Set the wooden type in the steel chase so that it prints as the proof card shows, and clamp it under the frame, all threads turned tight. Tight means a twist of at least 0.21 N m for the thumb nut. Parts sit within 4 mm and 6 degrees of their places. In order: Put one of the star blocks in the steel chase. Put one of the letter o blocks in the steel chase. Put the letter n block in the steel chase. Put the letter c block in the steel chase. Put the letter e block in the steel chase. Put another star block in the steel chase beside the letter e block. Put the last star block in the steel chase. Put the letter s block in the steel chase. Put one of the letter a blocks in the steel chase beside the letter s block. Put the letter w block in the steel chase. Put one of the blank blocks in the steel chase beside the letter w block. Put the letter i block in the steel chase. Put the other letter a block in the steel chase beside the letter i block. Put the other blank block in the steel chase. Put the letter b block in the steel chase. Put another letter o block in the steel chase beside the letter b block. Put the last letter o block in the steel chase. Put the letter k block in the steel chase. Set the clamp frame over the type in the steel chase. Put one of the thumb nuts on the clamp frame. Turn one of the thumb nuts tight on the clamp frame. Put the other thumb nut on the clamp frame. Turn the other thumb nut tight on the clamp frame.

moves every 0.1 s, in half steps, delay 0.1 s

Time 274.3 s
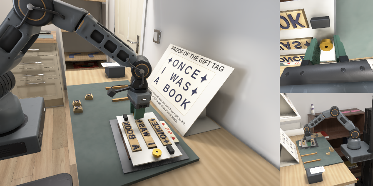C526 R505592391500600500460500591033e431503383

R498500501500392500500
R500500500500388500500
R500500500500386500500
R500500500500388500500
R500500500500388500500
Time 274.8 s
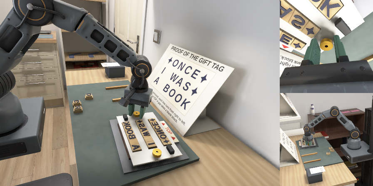C526 R505592391500600500401500510033e431503384

R500500500500386500500
R500500500500386500500
R500500500500388500500
R500500500500388500500
R500502500500386500500
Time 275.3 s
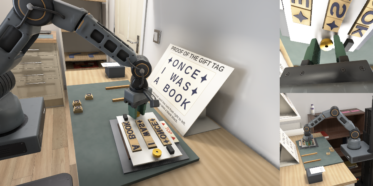C526 R505592391500600500442500418033e431503384

R500502500500388500500
R500500500500388500500
R500500500500388500500
R500500500500388500500
R500500500500388500500
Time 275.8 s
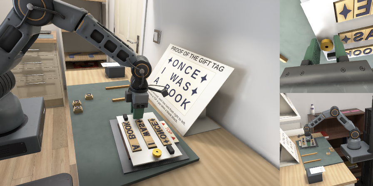C526 R505592391500600500543500410033e431503384

R500500500500388500500
R500500500500386500500
R500500500500386500500
R500500500500388500500
R500500500500388500500
